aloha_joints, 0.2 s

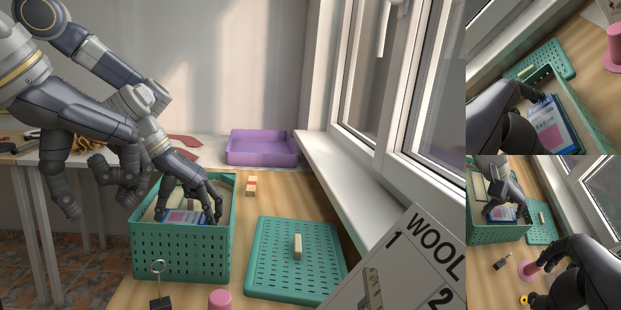R joints 78 55 -74 119 73 -82 -14, 402 -220 253, 0 0 -100, 71 71 0, 38, tips 15 20 124, 24 73 126, 7 73 125, -10 40 66, -22 39 60. L joints 24 50 -97 100 13 -83 79, 446 7 106, -1 -1 -100, -100 1 1, 96, tips 15 9 124, 23 -100 126, 6 -103 126, -10 -41 65, -22 -40 58. Torso joints 647. Base. Camera 560 -504 403, -5 95 -30, 100 6 2
[0.419, 0.865, -1.685, 1.739, 0.232, -1.450, 1.384, 1.00, 0.015, 0.009, 0.124, 0.023, -0.100, 0.126, 0.006, -0.103, 0.126, -0.010, -0.041, 0.065, -0.022, -0.040, 0.058, 1.364, 0.962, -1.297, 2.075, 1.276, -1.437, -0.245, 0.39, 0.015, 0.020, 0.124, 0.024, 0.073, 0.126, 0.007, 0.073, 0.125, -0.010, 0.040, 0.066, -0.022, 0.039, 0.060, 0.647, 0.000, 0.000, 0.000]

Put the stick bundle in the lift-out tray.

[0.420, 0.865, -1.685, 1.742, 0.233, -1.452, 1.383, 1.00, 0.015, 0.009, 0.124, 0.023, -0.103, 0.125, 0.006, -0.103, 0.126, -0.010, -0.041, 0.065, -0.022, -0.040, 0.059, 1.364, 0.962, -1.297, 2.075, 1.276, -1.437, -0.245, 0.39, 0.015, 0.020, 0.124, 0.024, 0.073, 0.126, 0.007, 0.073, 0.125, -0.010, 0.040, 0.066, -0.021, 0.039, 0.060, 0.647, 0.000, 0.000, 0.000]
